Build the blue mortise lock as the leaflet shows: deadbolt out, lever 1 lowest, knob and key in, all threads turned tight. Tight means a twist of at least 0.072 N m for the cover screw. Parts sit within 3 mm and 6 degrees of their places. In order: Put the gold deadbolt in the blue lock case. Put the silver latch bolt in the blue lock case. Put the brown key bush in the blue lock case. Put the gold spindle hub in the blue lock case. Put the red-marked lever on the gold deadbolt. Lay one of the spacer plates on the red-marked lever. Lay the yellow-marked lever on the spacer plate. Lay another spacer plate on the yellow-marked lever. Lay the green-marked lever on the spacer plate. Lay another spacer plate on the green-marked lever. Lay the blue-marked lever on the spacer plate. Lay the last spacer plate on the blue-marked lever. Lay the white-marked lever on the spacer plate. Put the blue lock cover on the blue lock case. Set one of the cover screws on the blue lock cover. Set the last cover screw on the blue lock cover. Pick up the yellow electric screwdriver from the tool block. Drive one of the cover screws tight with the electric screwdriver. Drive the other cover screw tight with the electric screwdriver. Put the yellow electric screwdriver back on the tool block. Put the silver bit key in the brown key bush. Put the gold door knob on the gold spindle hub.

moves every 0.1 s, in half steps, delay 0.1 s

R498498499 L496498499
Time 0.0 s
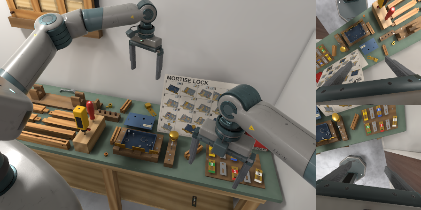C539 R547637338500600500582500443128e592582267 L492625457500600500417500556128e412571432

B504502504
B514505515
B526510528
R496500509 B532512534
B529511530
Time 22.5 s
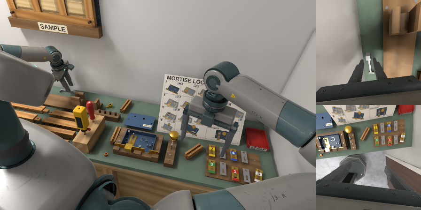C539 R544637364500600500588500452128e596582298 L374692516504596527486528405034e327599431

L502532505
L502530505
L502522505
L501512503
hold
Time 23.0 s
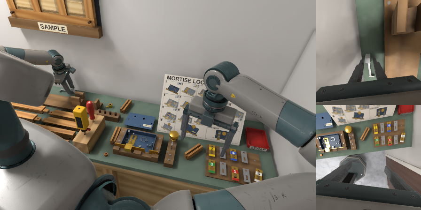C539 R544637364500600500588500452128e596582298 L375698518504596527486527405034e329601433

hold
hold
L501498498500500500479
hold
hold
hold
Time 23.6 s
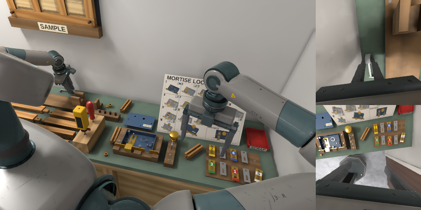C539 R544637364500600500588500452128e596582298 L375698518504596527486527405021e329601433

L499504497
hold
hold
hold
L499496497
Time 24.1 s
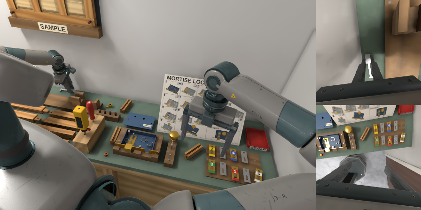C539 R544637364500600500588500452128e596582298 L375698518504596527486527405020e329601433

L499486497
L497470490
L496454477498500499500
L492452443491500501500
L485464411482500502500e463484473
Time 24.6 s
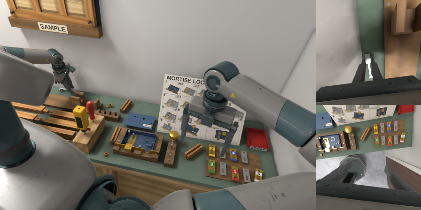C539 R544637364500600500588500452128e596582298 L374694516504596527486527405019e326599430

L483482387473502505500e467486475
L481496381466500504500e472500479
L484504396468500505500e482510487
L487510420473500503500e489518494
L493514450e498510499
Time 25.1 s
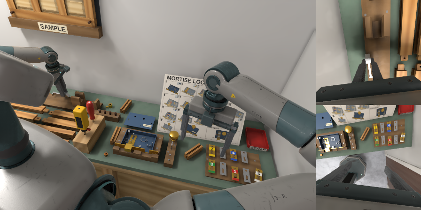C539 R544637364500600500588500452128e596582298 L371691495501600509486509401019e319599425

L495516474491500501500e503510503
Le505506504
L500504496
hold
hold
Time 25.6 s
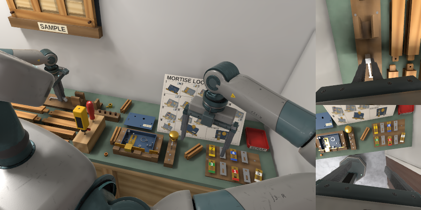C539 R544637364500600500588500452128e596582298 L370694491501600503486503401019e319600425

L501498498
L499500497
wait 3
L499502497500500500510
L499502497500500500506
hold
